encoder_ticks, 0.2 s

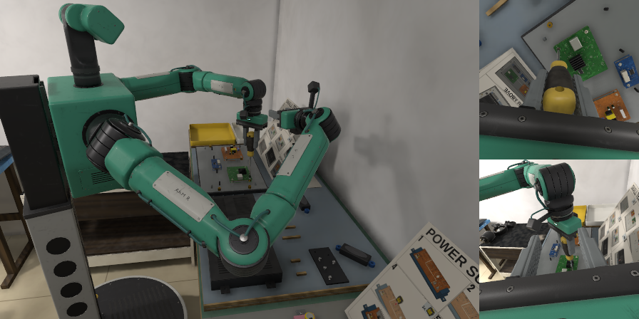R joints 51 61 -28 101 -38 67 -55, 562 -258 381, 8 99 -14, 100 -8 0, 49. L joints 93 8 -87 84 -87 94 -75, 579 -67 197, 0 0 -100, -48 88 0, 33. Torso joints 649. Base. Camera -14 -1014 684, 45 78 -45, 87 -49 3
2625,2738,1725,3203,1611,2807,1425,49,3107,2143,1060,3009,1053,3116,1192,33,649,0,0,2048

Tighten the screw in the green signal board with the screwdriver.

2626,2737,1724,3202,1611,2807,1426,49,3100,2145,1063,3010,1046,3117,833,0,649,0,0,2048
